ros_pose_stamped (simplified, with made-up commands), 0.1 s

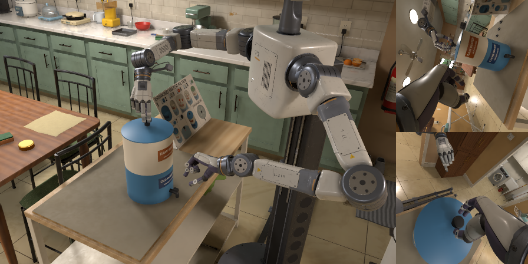R 515 -170 1171, 0 0 -100, 27 96 0, 41, tips 15 19 124, 24 74 125, 6 75 125, -10 40 61, -22 40 55. L 437 139 1080, 65 -17 -74, -16 92 -35, 13, tips 15 -28 124, 15 -67 126, 6 -44 74, -10 -40 66, -22 -39 59. Base. Camera 722 1020 1776, -29 -82 -49, -95 32 3
right_pose: {position: {x: 0.5152, y: -0.1700, z: 1.1707}, orientation: {x: 0.134, y: 0.991, z: 0.001, w: 0.002}}
right_gripper: {position: 0.0407}
right_thumb: {thumb_x: 0.0148, thumb_y: 0.0191, thumb_z: 0.1240}
right_index: {index_x: 0.0239, index_y: 0.0745, index_z: 0.1250}
right_middle: {middle_x: 0.0064, middle_y: 0.0752, middle_z: 0.1249}
right_ring: {ring_x: -0.0098, ring_y: 0.0405, ring_z: 0.0608}
right_little: {little_x: -0.0218, little_y: 0.0399, little_z: 0.0554}
left_pose: {position: {x: 0.4366, y: 0.1387, z: 1.0800}, orientation: {x: -0.139, y: 0.923, z: -0.140, w: 0.330}}
left_gripper: {position: 0.0126}
left_thumb: {thumb_x: 0.0151, thumb_y: -0.0276, thumb_z: 0.1239}
left_index: {index_x: 0.0147, index_y: -0.0667, index_z: 0.1258}
left_middle: {middle_x: 0.0062, middle_y: -0.0436, middle_z: 0.0738}
left_ring: {ring_x: -0.0097, ring_y: -0.0400, ring_z: 0.0660}
left_little: {little_x: -0.0216, little_y: -0.0389, little_z: 0.0592}
base: {forward: 0.0000, left: 0.0000, turn_left: 0.000}

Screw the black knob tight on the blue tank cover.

right_pose: {position: {x: 0.5151, y: -0.1700, z: 1.1817}, orientation: {x: -0.010, y: 1.000, z: 0.000, w: -0.002}}
right_gripper: {position: 0.0180}
right_thumb: {thumb_x: 0.0148, thumb_y: 0.0311, thumb_z: 0.1240}
right_index: {index_x: 0.0239, index_y: 0.0633, index_z: 0.1250}
right_middle: {middle_x: 0.0064, middle_y: 0.0641, middle_z: 0.1249}
right_ring: {ring_x: -0.0098, ring_y: 0.0401, ring_z: 0.0662}
right_little: {little_x: -0.0206, little_y: 0.0389, little_z: 0.0593}
left_pose: {position: {x: 0.4364, y: 0.1388, z: 1.0800}, orientation: {x: -0.139, y: 0.923, z: -0.140, w: 0.330}}
left_gripper: {position: 0.0127}
left_thumb: {thumb_x: 0.0151, thumb_y: -0.0275, thumb_z: 0.1239}
left_index: {index_x: 0.0145, index_y: -0.0671, index_z: 0.1252}
left_middle: {middle_x: 0.0061, middle_y: -0.0439, middle_z: 0.0733}
left_ring: {ring_x: -0.0098, ring_y: -0.0399, ring_z: 0.0659}
left_little: {little_x: -0.0213, little_y: -0.0390, little_z: 0.0589}
base: {forward: 0.0000, left: 0.0001, turn_left: 0.000}
